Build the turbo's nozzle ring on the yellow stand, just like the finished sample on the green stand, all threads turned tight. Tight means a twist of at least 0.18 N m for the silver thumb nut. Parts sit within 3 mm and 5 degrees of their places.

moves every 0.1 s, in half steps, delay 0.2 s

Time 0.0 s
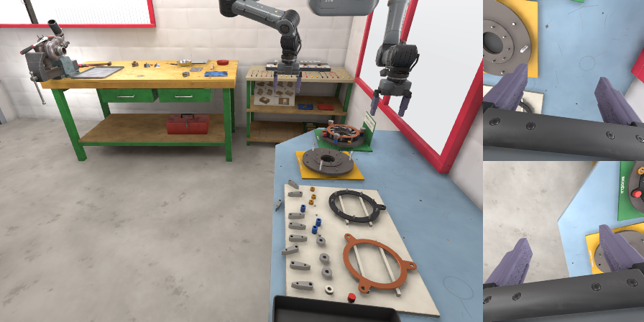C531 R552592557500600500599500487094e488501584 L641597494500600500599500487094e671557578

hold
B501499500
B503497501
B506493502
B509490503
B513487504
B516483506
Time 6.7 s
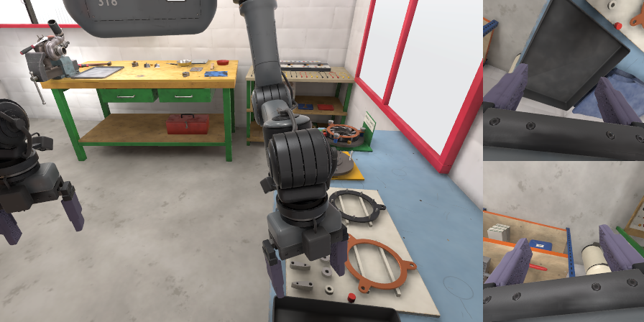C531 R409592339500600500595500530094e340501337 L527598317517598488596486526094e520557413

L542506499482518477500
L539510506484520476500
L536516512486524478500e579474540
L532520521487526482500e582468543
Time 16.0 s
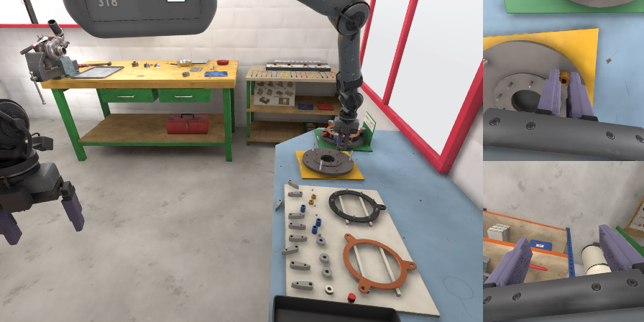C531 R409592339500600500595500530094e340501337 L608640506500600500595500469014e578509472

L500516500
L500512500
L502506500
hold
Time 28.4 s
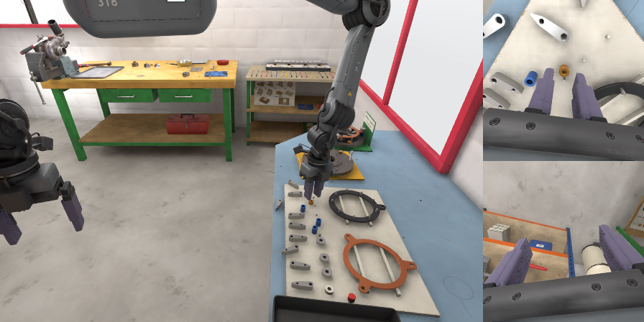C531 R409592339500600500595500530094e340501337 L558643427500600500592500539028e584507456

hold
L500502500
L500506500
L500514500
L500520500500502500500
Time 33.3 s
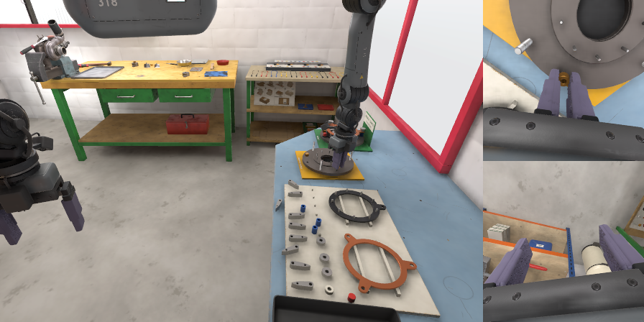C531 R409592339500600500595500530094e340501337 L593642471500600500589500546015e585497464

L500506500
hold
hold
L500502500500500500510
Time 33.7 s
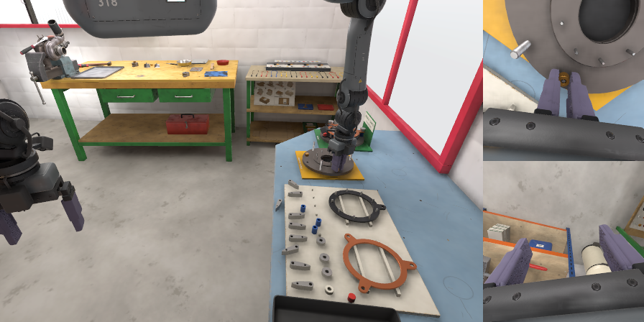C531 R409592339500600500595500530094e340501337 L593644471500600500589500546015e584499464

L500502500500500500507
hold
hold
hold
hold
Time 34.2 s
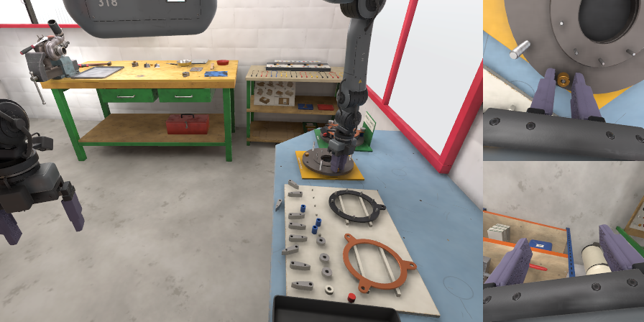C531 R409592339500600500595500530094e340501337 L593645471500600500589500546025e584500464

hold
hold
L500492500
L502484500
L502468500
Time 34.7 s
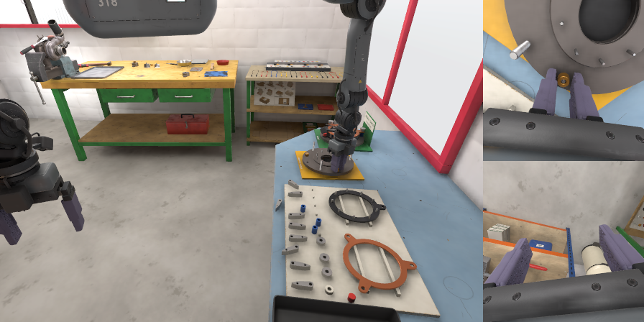C531 R409592339500600500595500530094e340501337 L593645471500600500589500546022e584500464

L500452498
L504448487500502500500
L510456472500506500496
L519472444500510500500
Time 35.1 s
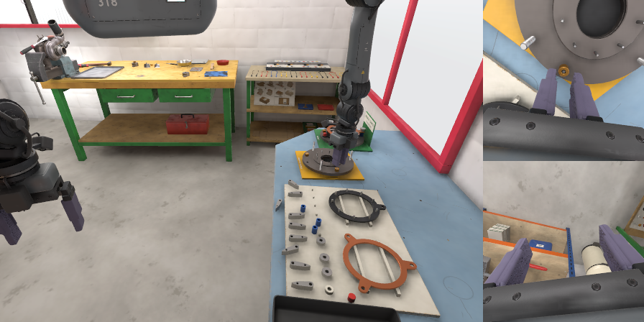C531 R409592339500600500595500530094e340501337 L594636470500600500589500546022e585493465

L527488419500514500500
L534498395500518502500
L538502384500520502500
L540508384500522500500
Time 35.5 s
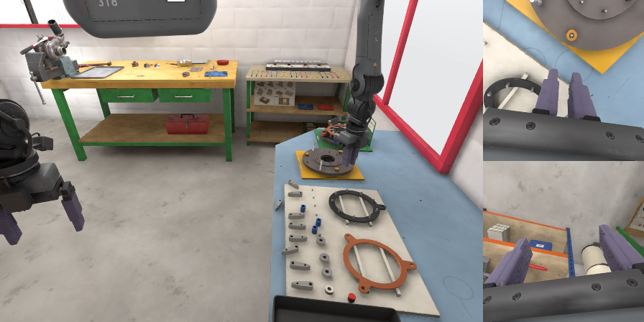C531 R409592339500600500595500530094e340501337 L598631456500600500593500538018e587486464

L537516391500520500500
L530524408500516500500e498552460
L523528427500512500500
L516526451500508498500
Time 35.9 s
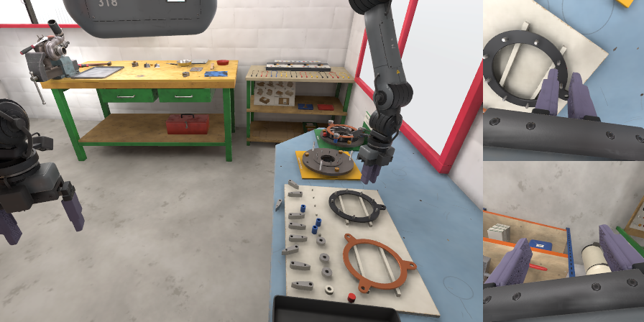C531 R409592339500600500595500530094e340501337 L607634431500600500597500523018e587495459

L508520474500506498500
L505510491
L502504498500500500500
L502502500
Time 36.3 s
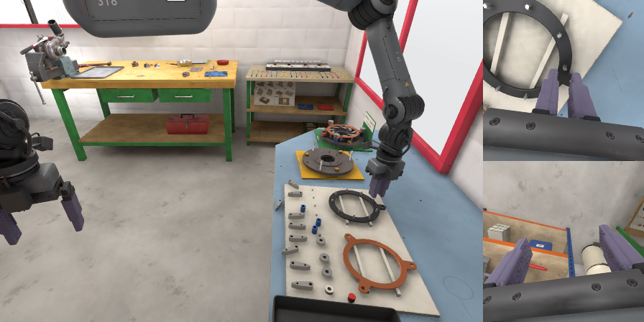C531 R409592339500600500595500530094e340501337 L609639422500600500599500517018e586503452

hold
L500500500
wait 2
L500504500
L500510500
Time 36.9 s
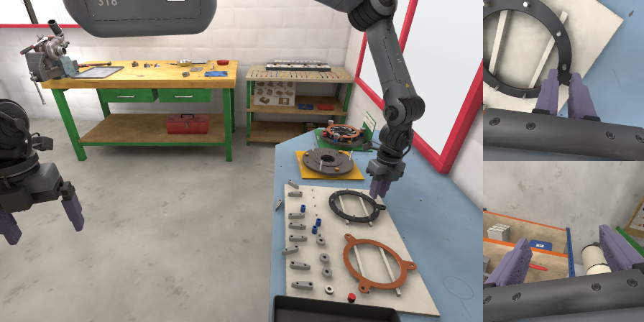C531 R409592339500600500595500530094e340501337 L610639422500600500599500517018e585504451

L498518500
L498526500
L498528500
L500524500
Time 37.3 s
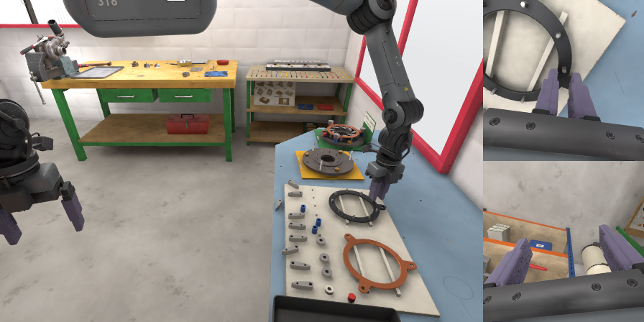C531 R409592339500600500595500530094e340501337 L610642422500600500599500517018e585506450

L502516500
L500508500
hold
hold
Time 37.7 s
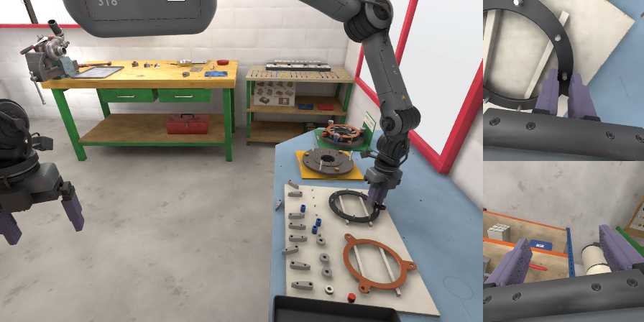C531 R409592339500600500595500530094e340501337 L610646422500600500599500517018e583511448

L502500502500500500482
hold
L500500500
hold
hold
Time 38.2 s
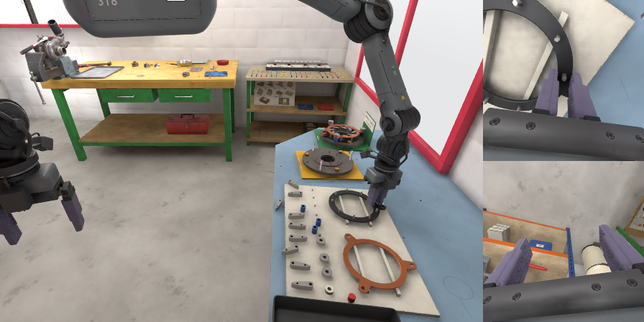C531 R409592339500600500595500530094e340501337 L610647422500600500599500517013e583511448

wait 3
L500494500
L498484500
L498462502500504500500
L497440509500510502500
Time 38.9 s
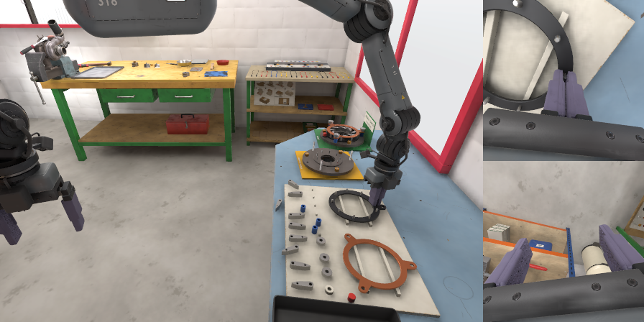C531 R409592339500600500595500530094e340501337 L610646422500600500599500517006e583511448

L493432519500524502500
L484440529500538502500
L476462540500550502500
L473480547501558504500
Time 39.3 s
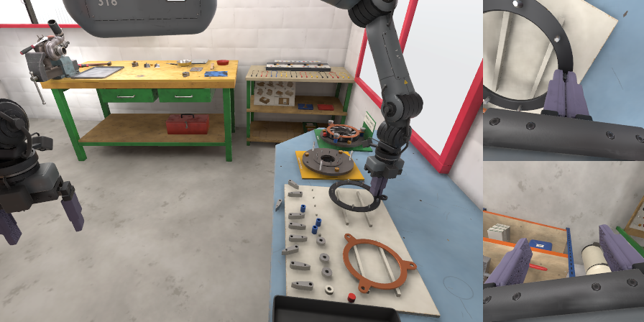C531 R409592339500600500595500530094e340501337 L609635424501600500600499507006e586500454

L472492549500560502500
L473496549500562502500
L472498549501562504500
L474498551501562504500
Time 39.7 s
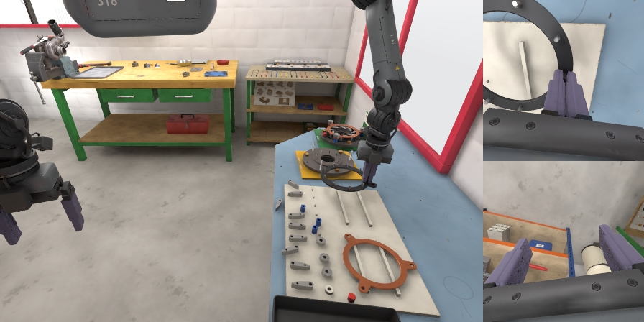C531 R409592339500600500595500530094e340501337 L603630434501600500594499466006e587491459

L474498551502562502500
L474498551502562502500
L472498551502562502500
L472498549502562502500
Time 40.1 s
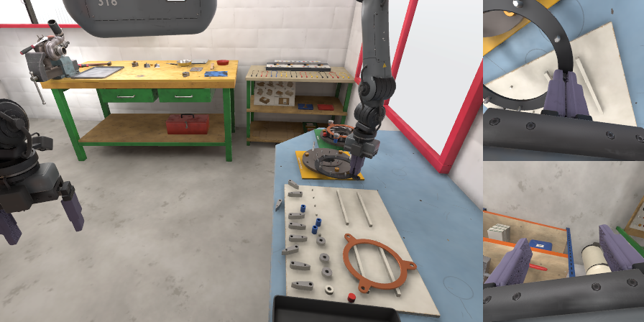C531 R409592339500600500595500530094e340501337 L597630444500600500567500426006e587487462

L474496551502562502500
L474496551502562500500
L474498551502562500500
L472498549502562502500
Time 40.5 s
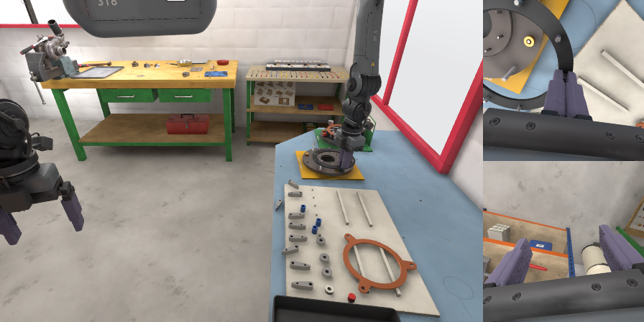C531 R409592339500600500595500530094e340501337 L591630455499600500525500403006e587485464

L474498551502562500500
L476498551502564500500
L474498551502564500500
L473498549502562500500
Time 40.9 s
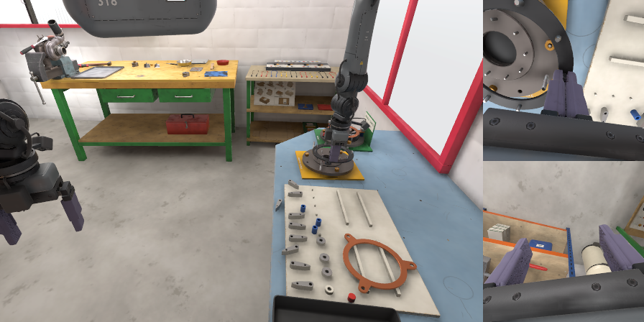C531 R409592339500600500595500530094e340501337 L585630466500600500478500403006e586485465

L472500549502560498500
L475502547502558498500
L478502542502550498500
L485502533500542500500
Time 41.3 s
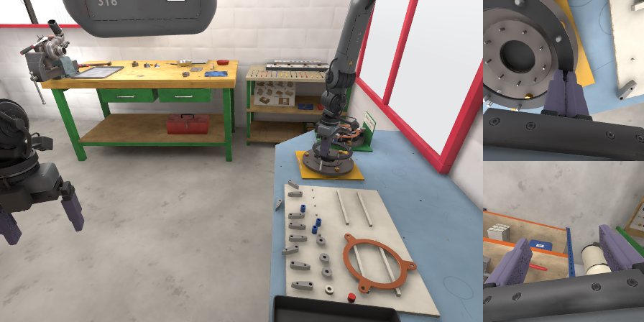C531 R409592339500600500595500530094e340501337 L579631477500600500435500424006e586486466

L489500522500528500500
L496498513502516498500
L499498506
hold
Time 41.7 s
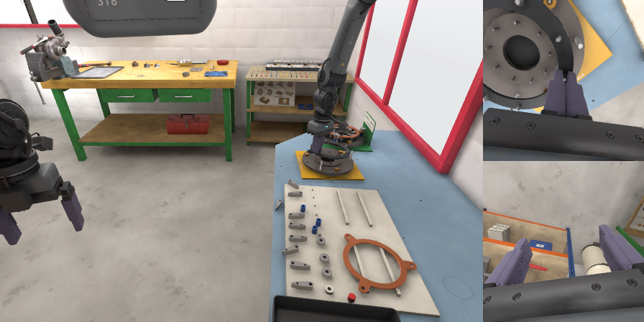C531 R409592339500600500595500530094e340501337 L575632485499600500415499448006e585489467

L502498502500500498500
hold
hold
hold
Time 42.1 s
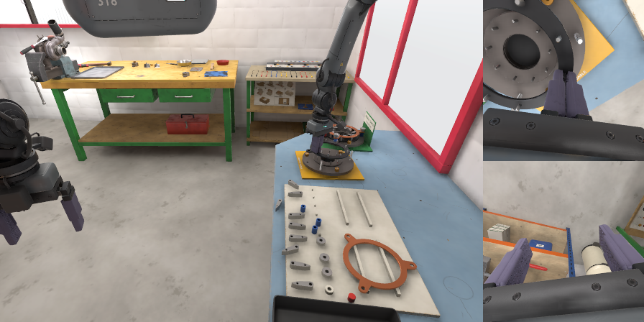C531 R409592339500600500595500530094e340501337 L574632485500600500413500451006e585489467

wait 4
L502498502
L502502502502498498500
L502508502
L502514502
L500516502
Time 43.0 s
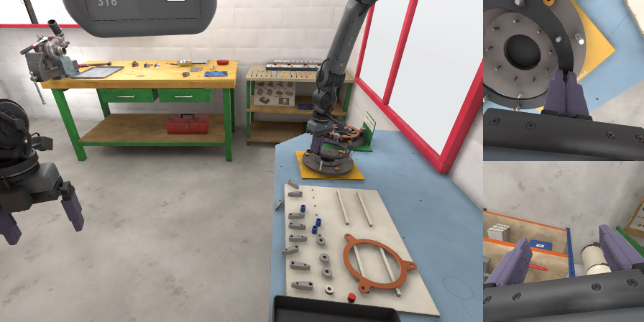C531 R409592339500600500595500530094e340501337 L575632486500600500413500450006e585490467

L502516502
L502516500
L502516500
L502514500e499520492
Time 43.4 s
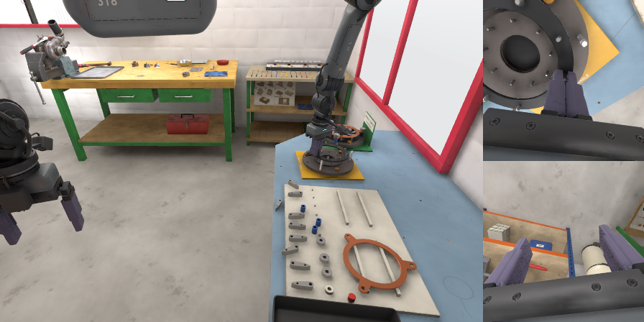C531 R409592339500600500595500530094e340501337 L575636486500600500413500450006e584493467

L500514500
L502516500
L501516504
L502514502
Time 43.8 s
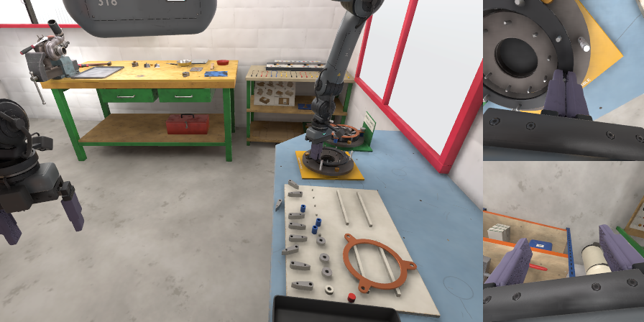C531 R409592339500600500595500530094e340501337 L575640485500600500413500450006e584498466

L502512500
L502508500
hold
hold
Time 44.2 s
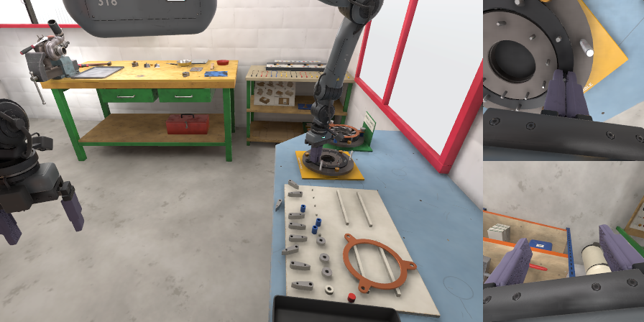C531 R409592339500600500595500530094e340501337 L575644486500600500413500450006e583501466

hold
L502502500498498500510
L502502500498498500507
L500502500500500500500
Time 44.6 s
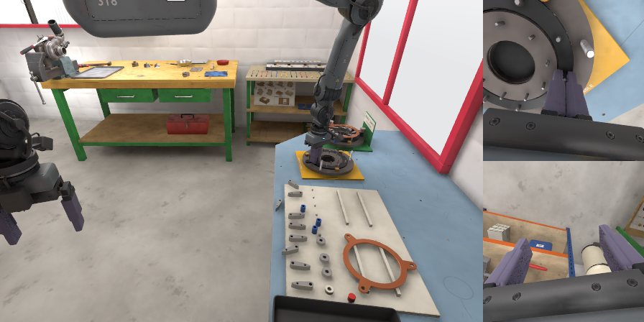C531 R409592339500600500595500530094e340501337 L575644486500600500413501450006e583502466

hold
L500500500
hold
hold
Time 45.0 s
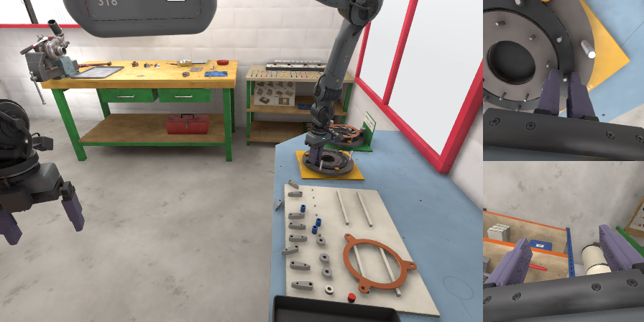C531 R409592339500600500595500530094e340501337 L575645486500600500414500450013e583502466

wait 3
L500494500
L500482500
L500462500
L499448496
L499448480500502500500
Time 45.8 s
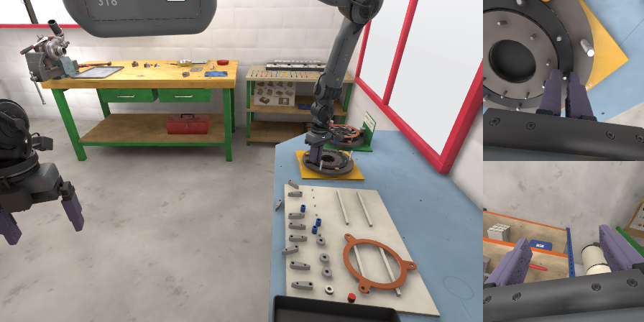C531 R409592339500600500595500530094e340501337 L575643486500600500414500450013e583500466

L497458458500506500516
L494476426500510500500
L490492398500512502500
L486498379500514502500
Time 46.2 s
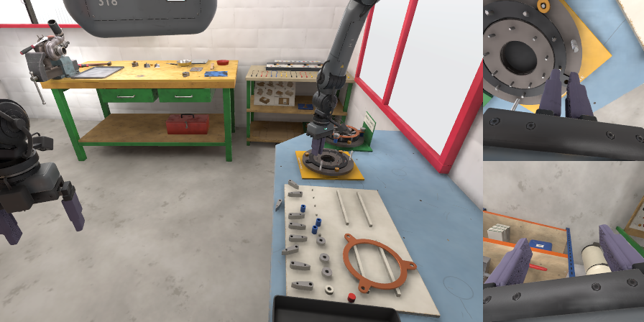C531 R409592339500600500595500530094e340501337 L575632481501600500413501451013e585489466

L489500370500516500500
L489500368500518500500
L487500368500518500500
L486500366500516500500
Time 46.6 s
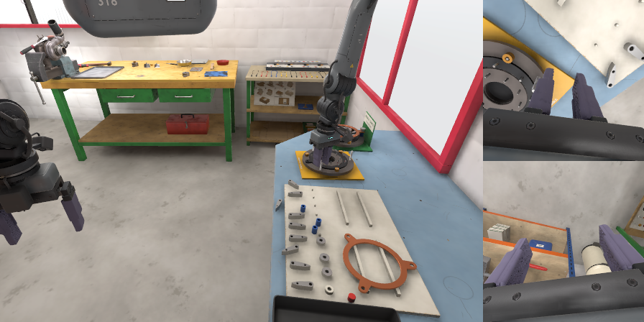C531 R409592339500600500595500530094e340501337 L572631456500600500408500461029e586487464

L488500366500516500500
L490500366500518500500
L489502368500518500500
L487502368500516500500
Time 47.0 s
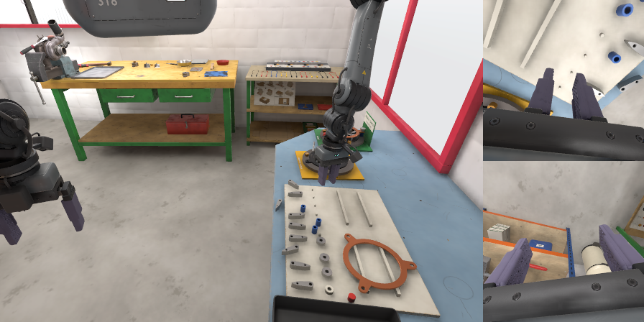C531 R409592339500600500595500530094e340501337 L569631426500600500404500474029e587494458

L487500368500516500500e492552426
L489500368500516500500
L488500366500516500500
L487500368500516500500
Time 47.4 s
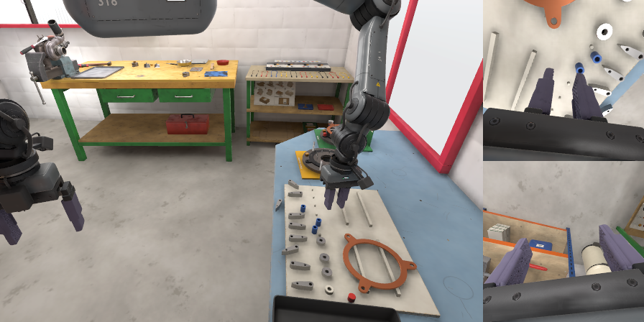C531 R409592339500600500595500530094e340501337 L566631397500600500401500487029e585506445

L487500368500516500500
L489504370500518500500
L490512374500516500500
L489522392500514500500
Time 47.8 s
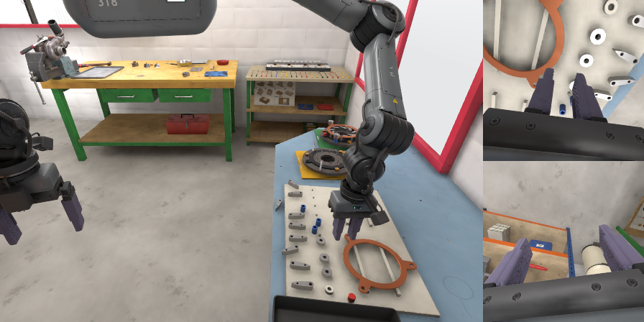C531 R409592339500600500595500530094e340501337 L564631367500600500400500499029e580516425

L490530414500512498500
L497530442500506498500
L500522465500504498500
L502512486
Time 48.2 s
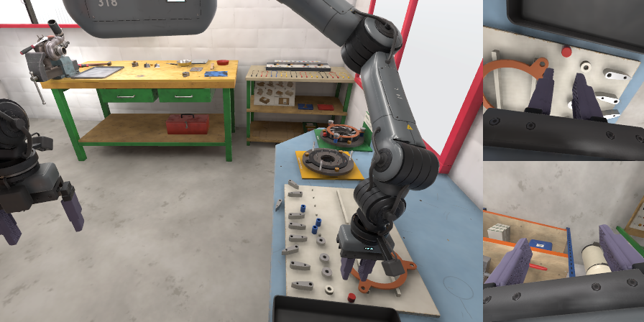C531 R409592339500600500595500530094e340501337 L561636343500600500401500511029e568523403

L501506496
hold
hold
hold
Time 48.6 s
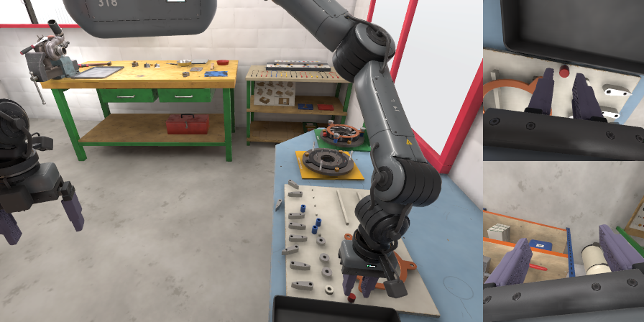C531 R409592339500600500595500530094e340501337 L561639338500600500401500512029e563525397

L498504500
L498510500
L496518501
L496524501
L498526502500502500500
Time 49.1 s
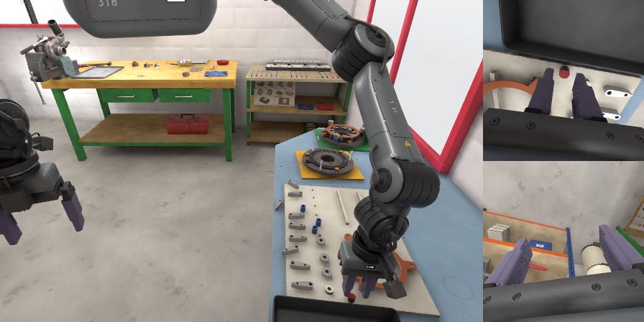C531 R409592339500600500595500530094e340501337 L561640339500600500401500512029e562525397

L500522502
L502514500
L500508500
hold
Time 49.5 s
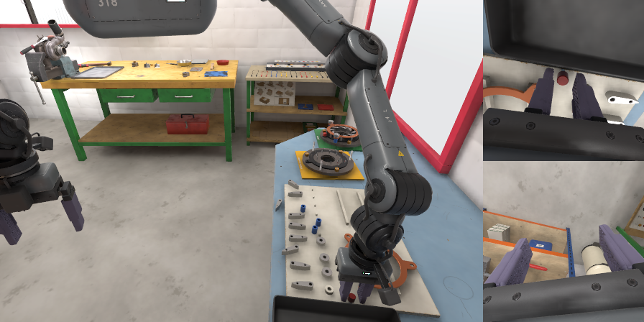C531 R409592339500600500595500530094e340501337 L561645339500600500401500513029e558528395

hold
L502500500500500500472
hold
hold
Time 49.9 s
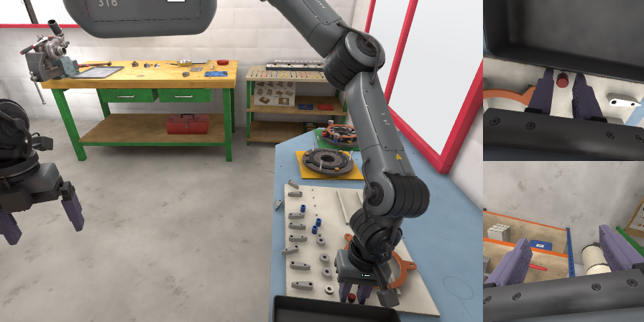C531 R409592339500600500595500530094e340501337 L560646339500600500401500513029e558528395

hold
hold
hold
hold
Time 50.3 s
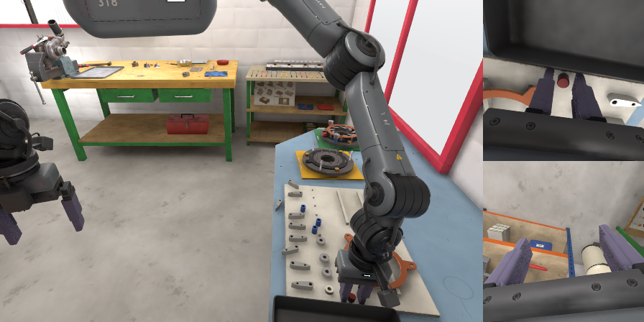C531 R409592339500600500595500530094e340501337 L561646339500600500401500513020e557528395

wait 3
L500494500
L500484500
L500464502
L501446508
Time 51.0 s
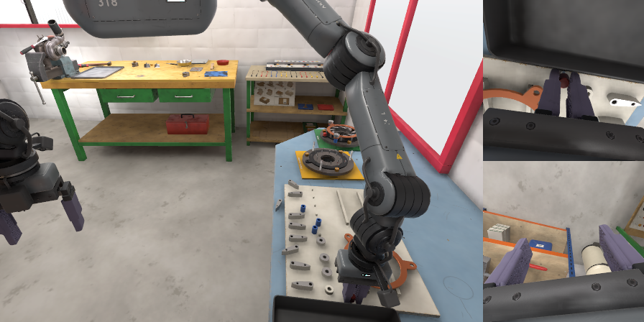C531 R409592339500600500595500530094e340501337 L561646339500600500401500513015e558528395

L503436528
L502434550500498502500
L503450583
L505468607
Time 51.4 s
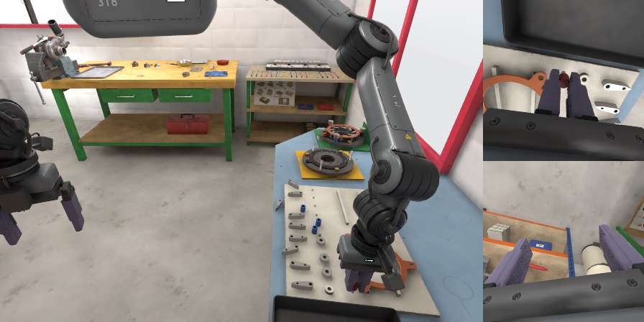C531 R409592339500600500595500530094e340501337 L561635341501600500401501513015e567523401

L505486621500498500500
L504496625
L504502627500498502500
L507502629
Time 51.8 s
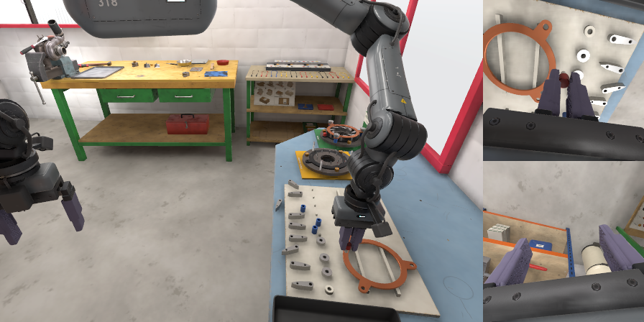C531 R409592339500600500595500530094e340501337 L562627363501600500401501512015e580515422

L507500629500498500500
L504500627500498500500
L504500625
L506500625500498500500
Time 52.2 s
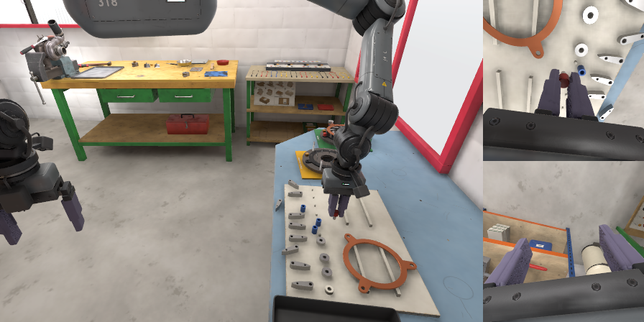C531 R409592339500600500595500530094e340501337 L564627391500600500401500510015e586506442

L506500627
L506500627500498500500
L506500627500498502500
L506500627500498502500
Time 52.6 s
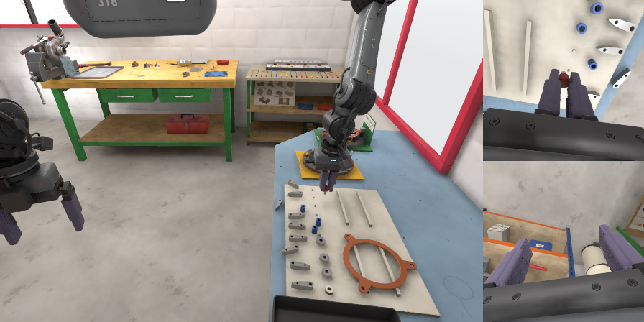C531 R409592339500600500595500530094e340501337 L565627420500600500400500509015e587495456

L506500627500498500500
L506500627
L506500625500498500500
L506500623
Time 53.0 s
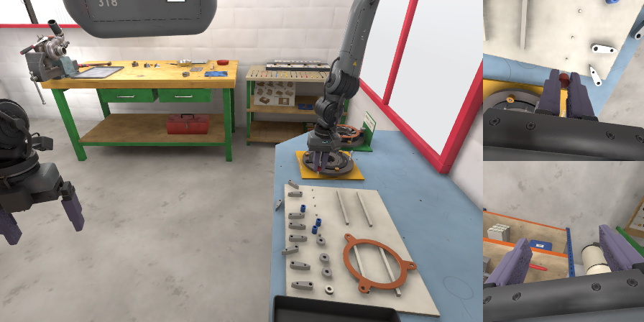C531 R409592339500600500595500530094e340501337 L566627451500600500400500507015e587484465

L506500614500498500500
L506502600
L504508576500498498500
L502514552
